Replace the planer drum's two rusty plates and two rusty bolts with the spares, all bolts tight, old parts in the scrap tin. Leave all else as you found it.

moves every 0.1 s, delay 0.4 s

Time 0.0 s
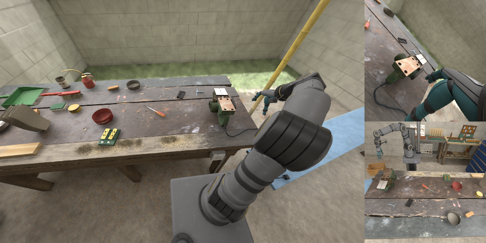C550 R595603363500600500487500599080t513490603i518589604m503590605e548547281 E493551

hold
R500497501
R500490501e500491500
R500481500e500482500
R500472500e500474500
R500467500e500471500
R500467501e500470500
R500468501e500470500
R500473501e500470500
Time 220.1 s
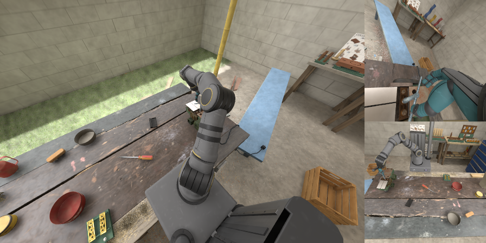C551 R530631398498600502596502473052t513507604i520572605m505572605e527567328 E462552

hold
hold
hold
R500500501500476500500e509484487
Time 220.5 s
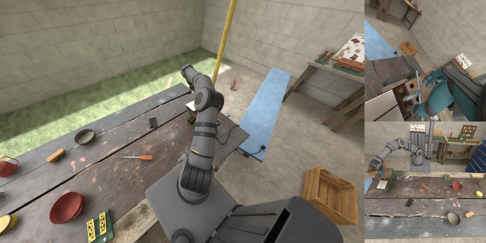C551 R530634398500600501581500442052t513507604i520572605m505572605e524575335 E462552

R501500500500451500500
R502499500500429500500
R502498499500420500500e518451446
R502499499500416499500
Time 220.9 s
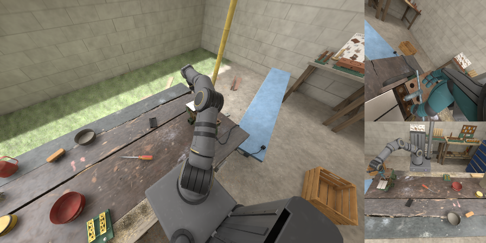C551 R530635398500600500581500442052t513507604i520572605m505572605e524575335 E462552

R501499499500415499500e517462441
R500500499500415499500
R500500499499415499500
R500501500499416500500e538498460
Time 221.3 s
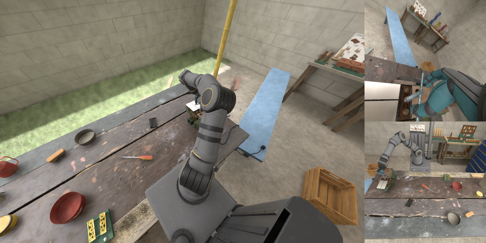C551 R530635398499600501600501506052t513507604i520572605m505572605e528564326 E462552

R500501502500417500500
R501498504502419501500e590553479
R503495506503419501500e597581489
R504493506504419502500e585599504
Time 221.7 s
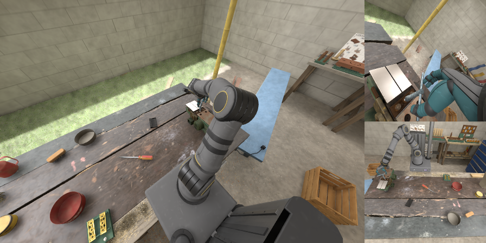C551 R531636398500600498559502581052t513507604i520572605m505572605e533554309 E462552

R504494505503417503500e557600522
R502497503501416503500e526589541
R499500502500416503500
R497502500500434503500
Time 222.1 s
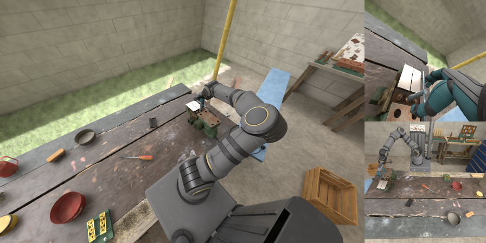C551 R530636398502600497477503597052t513507604i520572605m505572605e554564302 E462552

hold
R499502499499500502500
R501500499499536501500e513485471
R502496498499563500500
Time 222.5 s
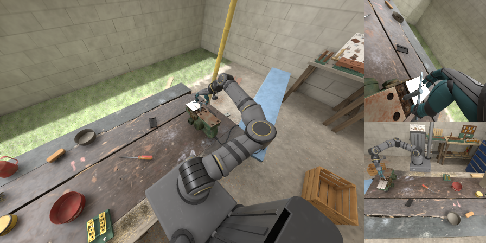C551 R531634400502600501412502547052t513507604i520572605m505572605e567591311 E462552

R501493497500577500500
R499491497501583501500
R498493496501584502500e442400470
R498495496501585502500e413404487
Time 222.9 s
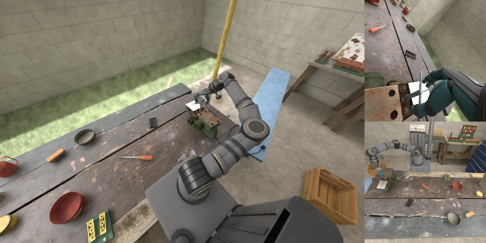C551 R531635400501600500410501544052t513507604i520572605m505572605e566595315 E462552

R499495496502585501500e402423502
R500493498503585500500e412451515
R500491500504586499500e435478526
R500491501504586498500e459501539
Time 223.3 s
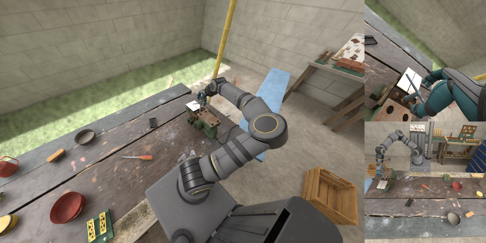C551 R531633399501600498474502597052t513507604i520572605m505572605e562573302 E462552

R500493501503587498500e474517550
R498496500501586497500e481530558
R497499499500586498500e482540562
R495501499499586498500
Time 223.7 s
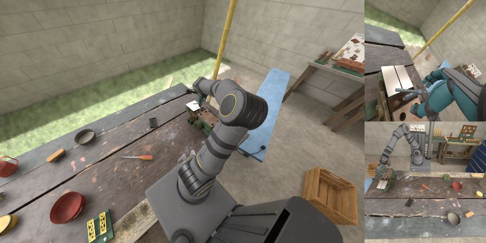C551 R531632398498600498557503582052t513507604i520572605m505572605e537554305 E462552

R495504499498584498500
R495509499498565498500
R496514498
R497513498498499499500e502505504
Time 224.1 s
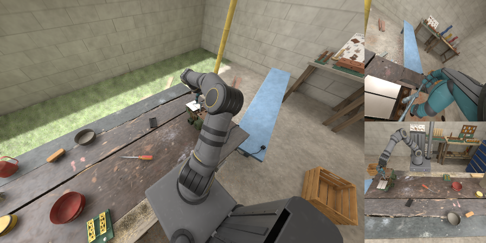C551 R531631398498600501600502506052t513507604i520572605m505572605e530560319 E462552

R500509499499463500500e511478481
R501504499500437500500e517460462
R502501499500423500500e517453449
R501499499500417499500
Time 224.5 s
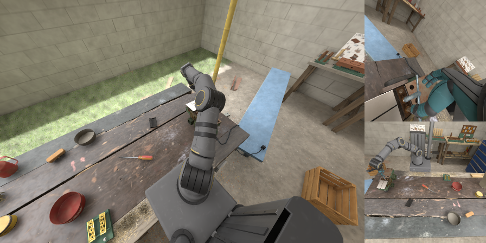C551 R530633398500600501583500445052t513507604i520572605m505572605e524573334 E462552

R501499499500415499500e515459440
R500500499500415499500
R500500499499415499500e520478448
R500501500499416499500
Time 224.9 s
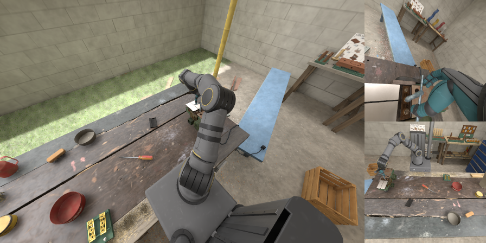C551 R530635398499600501600501501052t513507604i520572605m505572605e528565326 E462552

R500501501500417500500e559517468
R501498504502418501500
R502495505503419501500
R504492506504419502500
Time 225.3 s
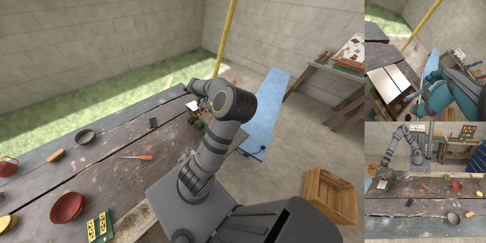C551 R531635398500600499562501578052t513507604i520572605m505572605e533554310 E462552

R503493505503418502500
R502497504501416503500e534594537
R500500503500415503500e504575555
R498503501499429503500
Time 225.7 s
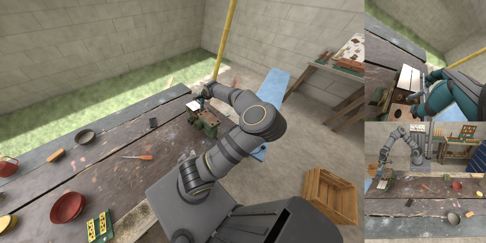C551 R530636398502600497482503598052t513507604i520572605m505572605e553563302 E462552

R497503499499452503500
hold
hold
hold
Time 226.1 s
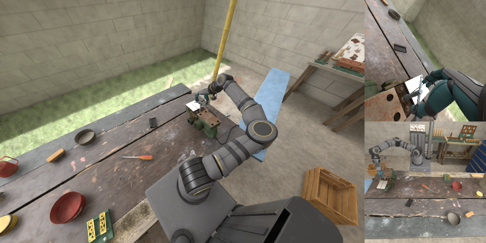C551 R531634400502600500414502551052t513507604i520572605m505572605e568590310 E462552

hold
hold
R500500501500504500500
R500499501500525500500
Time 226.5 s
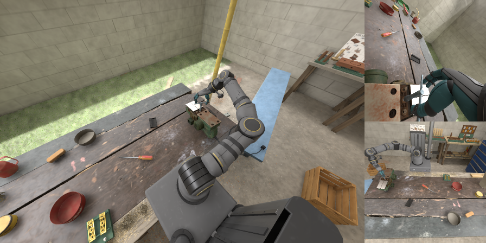C551 R530635399500600500402500522052t513507604i520572605m505572605e564597319 E462552

R501498500500549499500e518477459
R502495499500569500500
R501493497501579500500
R499491497502583501500
R498493496501584501500e435399473
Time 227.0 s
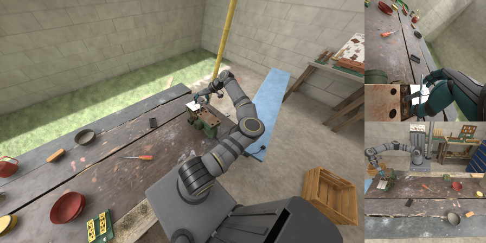C551 R530635399500600500404500527052t513507604i520572605m505572605e565596318 E462552

R498495496501584502500e408405490
R499495496502585501500e402428504
R500493498503585500500e416456516
R501491499504586498500e440483528
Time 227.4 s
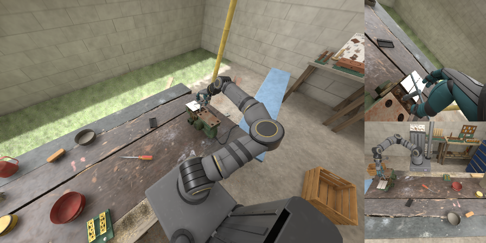C551 R531633399502600499448502585052t513507604i520572605m505572605e566579304 E462552

R500491501504586498500e463504541
R499493501503586497500e476520552
R497497500501586497500e482532559
R496499499500586498500
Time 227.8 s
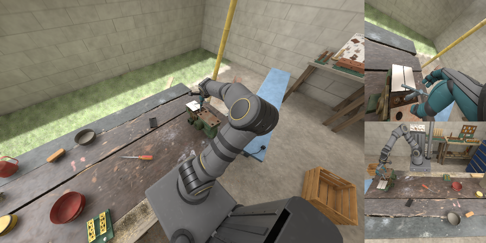C551 R530633398499600496532504595052t513507604i520572605m505572605e540555303 E462552

R495502499499586498500
R495505499498582499500
R495511498497561499500e486547543
R496514498498533499500e494531525
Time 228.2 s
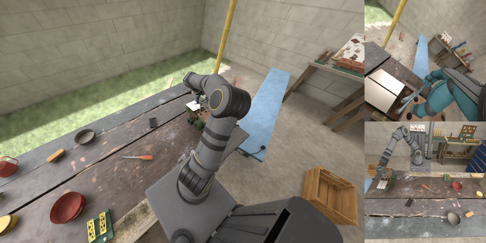C551 R531631398498600501594502535052t513507604i520572605m505572605e531557316 E462552

R498513498499497499500
R500508499499469499500
R501503499500449499500
R501500499500440500500e513461462
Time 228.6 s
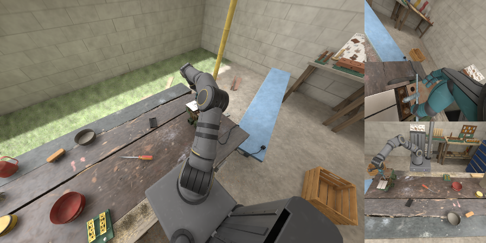C551 R530632398499600501588502453052t513507604i520572605m505572605e525572332 E462552

R501499499500437500500
R501499499499436500500
R501499500500435499500e512469454
R501500500500438499500
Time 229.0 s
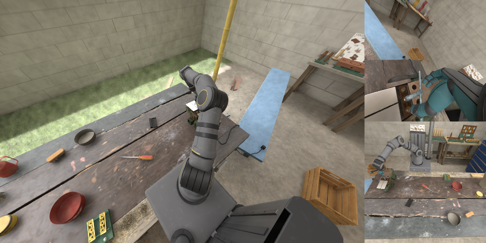C551 R530635398500600500594500466052t513507604i520572605m505572605e526570331 E462552

R500500499500454499500
hold
R499500500500488500500
hold
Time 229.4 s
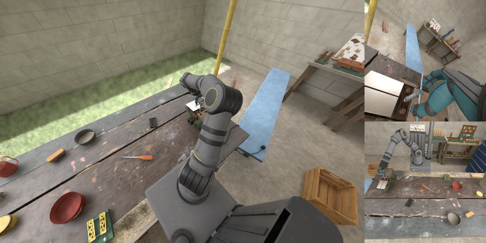C551 R530635398500600500595500531052t513507604i520572605m505572605e530559318 E462552

hold
hold
R500499500500522501500t500505500i500497500m500497500
R499499500500544501500t500510500i500491500m500492500e495516531
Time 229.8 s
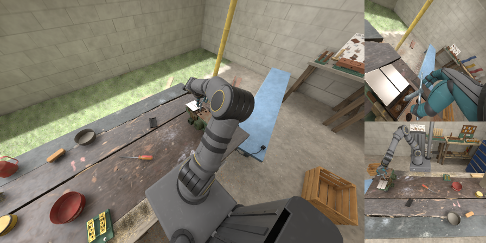C551 R531635398501600500576499565052t513507604i520572605m505572605e532555310 E462552

R498500500500564500500t500513500i500488500m500488500
R497500500500572499500t500511500i500488500m500488500
R497501500499575499500t500502500i500499500m500499500e485542553
R496500499499572499500t500506499i500498499m500498499
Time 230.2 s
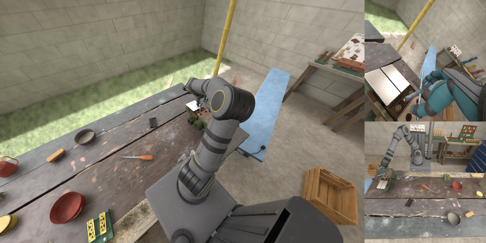C551 R531635398500600500577500564051t513508604i520572605m505571605e532555311 E462552

R496501499499554499500t500501500i500497500m500497500
Rt500503500
R498500499499514499500t500500501i500499500m500499500
Rt500506499i500497499m500497499
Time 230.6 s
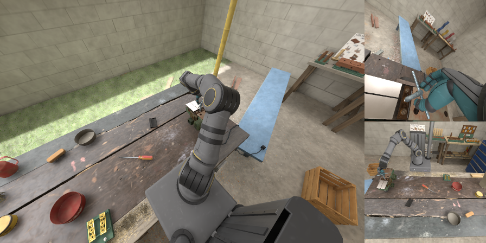C551 R530635398499600501600501501027t513520604i520559605m505560605e528563324 E462552

Rt500499500i500499500m500499500
R500500500t500503499i500497500m500497500
Rt500498501i500500501m500500501
hold
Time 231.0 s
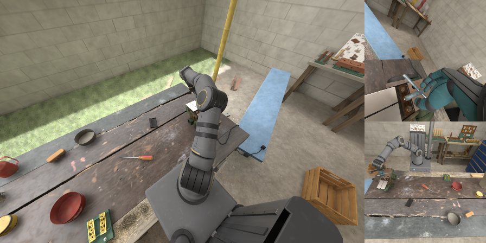C551 R529635398500600500590500456023t513521604i520557605m505557605e525572333 E462552

Ri500501500m500501500
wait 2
R501511502499499499500
R501521504498498499500
R501530504
R500530503
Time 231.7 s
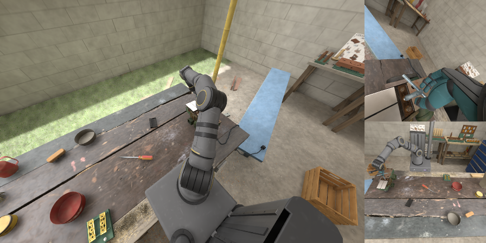C551 R530635398500600500589500455021t513522605i520556605m505556605e525572333 E462552

R500523501499499500500
hold
hold
Rt500504500i500498500m500497500
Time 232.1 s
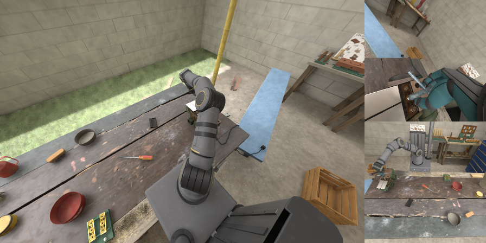C551 R530641398501600498590499456022t513522605i520556605m505556605e525575335 E462552

Rt500506500i500496500m500495500
Rt500506500i500496500
Rt500506500i500496500m500495500
Rt500505500i500495500m500495500
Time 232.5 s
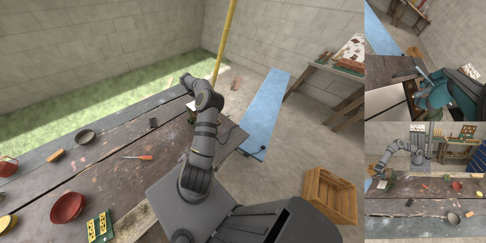C551 R530645399501600498590498457021t513522605i520556605m505556605e525577336 E462552

Rt500505500m500495500
Rt500505500i500495500m500495500
Rt500501500i500495500m500499500
Rt500503499i500499500m500498499
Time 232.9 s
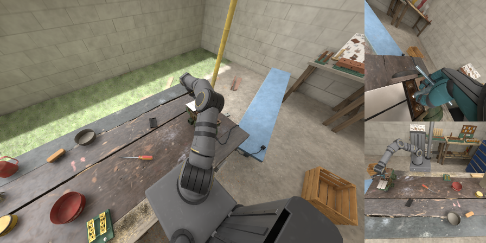C551 R530645399501600498590498457010t513529605i520552605m505551605e525577336 E462552

Rt500508497i499498499m500497498
Rt501512496i499497498m500495497
Rt501510497m500495498
hold
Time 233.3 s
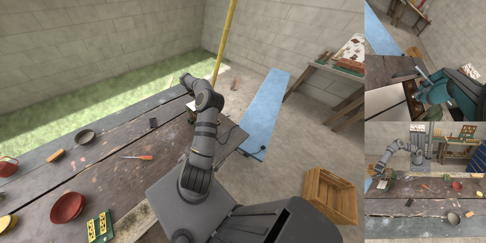C551 R530645399501600498590498457005t513530606i521548606m505548606e525577336 E462552

hold
hold
hold
hold
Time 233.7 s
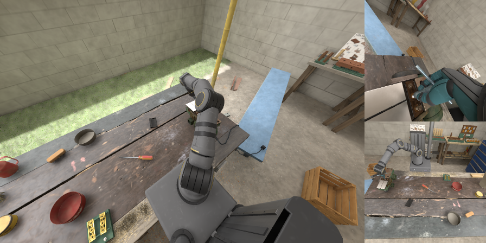C551 R530645399501600498590498457004t513532605i520548605m506549606e525577336 E462552

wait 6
R503494502500497502500e506499498
R507488504498493504500
R513488506496485509500
R517491508494477514500
R521497510493471517500
R522499511492469518500
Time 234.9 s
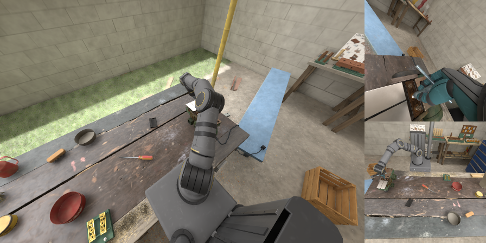C551 R530645399500600497591499458003t513532605i521548605m506548606e525577336 E462552

R520500510493473516500t501509497i498495498m499494497
R515501508495478513500t502510496
R510500505497486509500t502511496i498494498
R505500503i499494498
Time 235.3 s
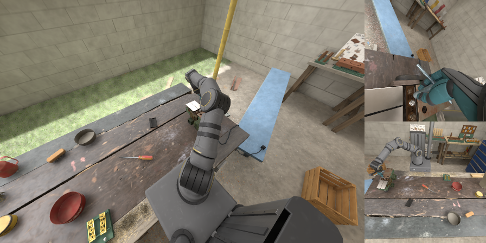C551 R535642401488599490597510479003t513532605i521549605m506548606e529576334 E462552

hold
Rt500510497
hold
hold
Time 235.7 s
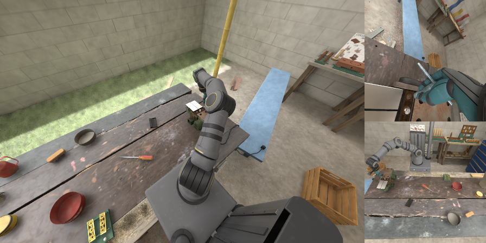C551 R539643403478596480597522500003t514533604i520549605m505547605e534577333 E462552

hold
hold
hold
R498501500501497499500
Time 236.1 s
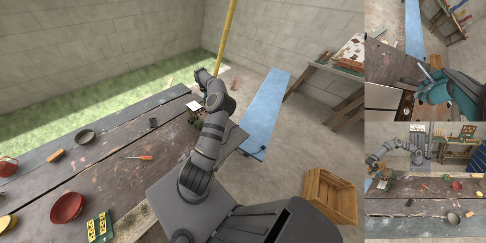C551 R539643403477595480597523501002t514533605i520549605m505547605e534577333 E462552

R496503501502493498500
R495504502504490497500
R494505502504489496500e503493494
R495508502504491497500
R496510501503493498500
R498509500
R499507500
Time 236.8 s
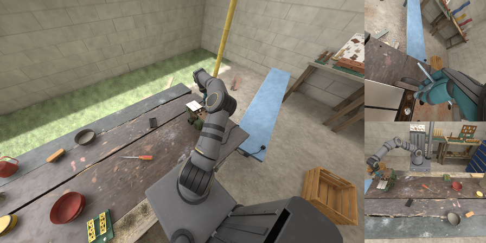C551 R539643403480596480597522507002t514533605i520549605m505547605e534576332 E462552

R498505499
R497503499t499510497i498493498
R496501498
R496500497501500499500
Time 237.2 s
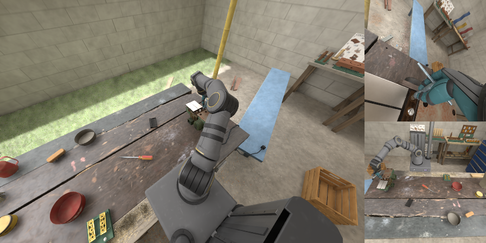C551 R538646404484597482597519515002t514533605i520549605m505547605e535575331 E462552

R494500496504500493500
R493500496508499487500
R492499496512499482500
R492500495513498480500
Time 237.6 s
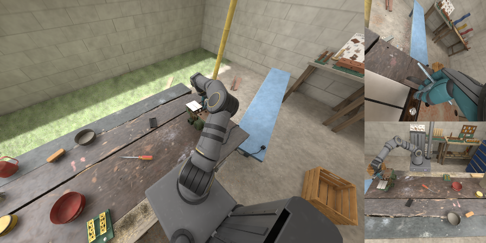C551 R537647404484597482597519516002t513533605i520549606m505547605e535575331 E462552

R493500496513498480500
R494501496511499482500e486493499
hold
R499500499504500496500
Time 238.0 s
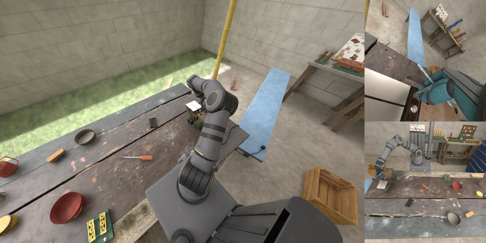C551 R536648403494599488598508518003t513532605i520549606m505547605e533572330 E462552

R501500499503500501500
R503500498505500504500
R503500496507500505500
R503500496508500506500
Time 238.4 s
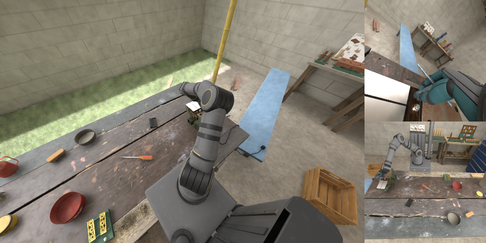C551 R535648402513599501597487519003t513532605i519549606m505547605e529568329 E462552

R501500498504500503500t499510496m500496498
R500500500499500500500
hold
R499500502497500498500
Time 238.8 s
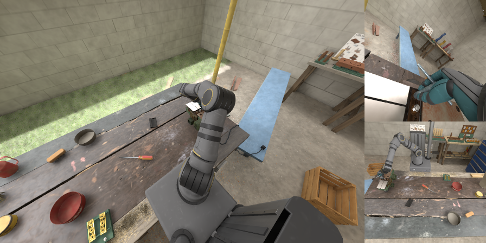C551 R535648402511599506598488518003t513532605i519549606m505547605e529567327 E462552

hold
hold
hold
hold
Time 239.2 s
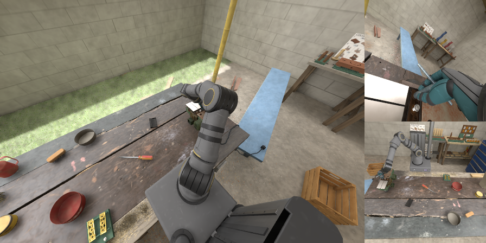C551 R535648401509599508598490518003t512532605i519549606m505547605e530566326 E462552

Rt500505498i500497499m500498499
Rt501500500i500500501m500499500
Rt500499500i500501500m500501500
Rt500498500i499502500m500502500
Rt499498500i499502499m500503500
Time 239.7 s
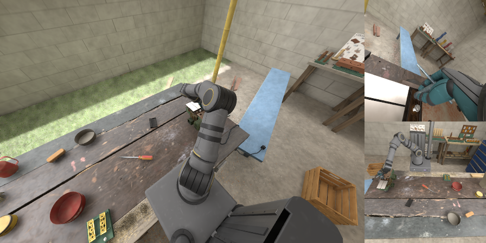C551 R535648401510599506598489518003t512532605i519548606m505547605e529566327 E462552

Rt500497500i500503500m500503500
Rt500491500i500509500m500509500
Rt500490500i501509500m500509500
Ri500506500
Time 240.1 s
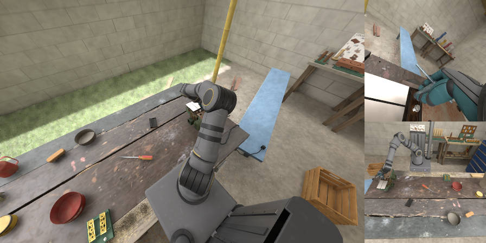C551 R535648401510599506598489518006t512531605i520550606m505548605e529566327 E462552

hold
Rt501499500
hold
R500494500499500502500t501496500i501503500m500504500
